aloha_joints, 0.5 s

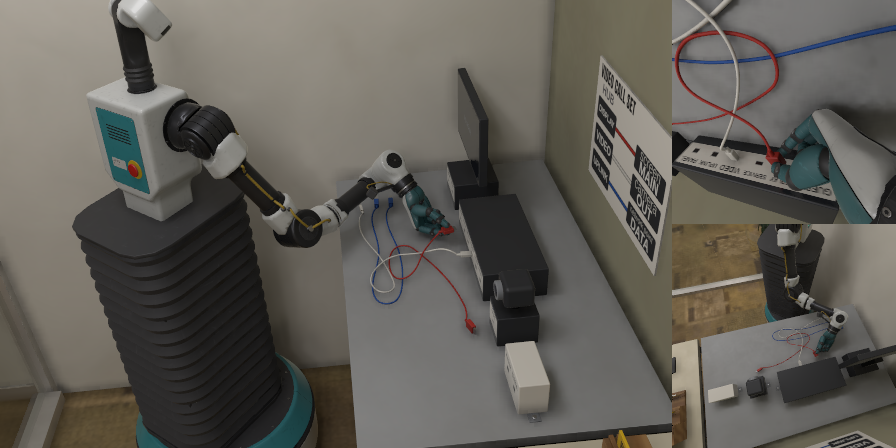R joints 18 24 79 -27 -93 -93, 395 -578 49, -9 -99 -5, 1 5 -100, 1, tips 15 35 124, 16 56 126, 7 45 65, -10 42 58, -22 41 52. Torso joints 319. Base. Camera -962 -1409 1192, 62 54 -57, 61 -79 -10
[0.312, 0.412, 1.374, -0.479, -1.628, -1.616, 0.01, 0.015, 0.035, 0.124, 0.016, 0.056, 0.126, 0.007, 0.045, 0.065, -0.010, 0.042, 0.058, -0.022, 0.041, 0.052, 0.319, 0.000, 0.000, 0.000]

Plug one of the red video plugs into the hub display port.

[0.345, 0.412, 1.295, -0.479, -1.576, -1.603, 0.00, 0.016, 0.042, 0.123, 0.017, 0.049, 0.123, 0.007, 0.045, 0.065, -0.011, 0.042, 0.058, -0.021, 0.041, 0.052, 0.319, 0.000, 0.000, 0.000]
